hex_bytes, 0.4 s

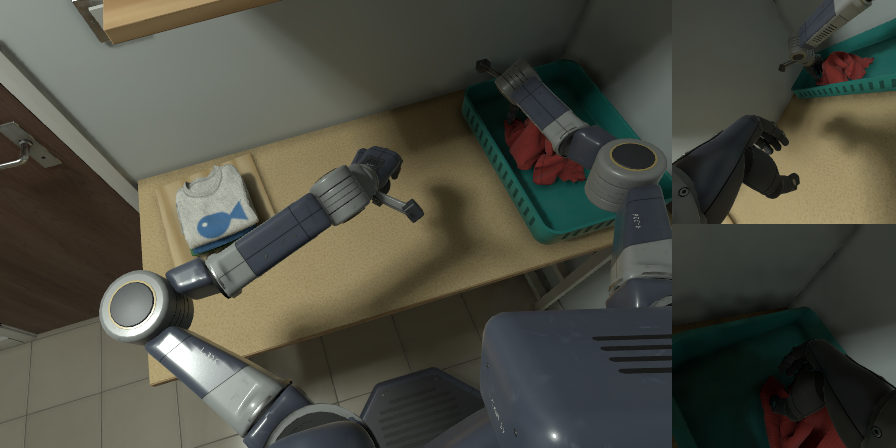R 397 849 740, 3 100 2, 74 -3 68, 38, tips 15 20 124, 21 73 126, 4 73 126, -13 74 122, -28 76 109. L 37 684 433, 7 98 16, -42 17 -89, 45, tips 15 -17 124, 21 -77 125, 4 -77 125, -12 -77 122, -27 -79 109. Base. Camera 1687, -8 88 46, 100 9 0

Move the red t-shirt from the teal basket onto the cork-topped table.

7FC7EF8F58008008009BC8008008008008008008008008008008008008008008008028077FB800800800885800800800800800800800800800800800800800800800800800800
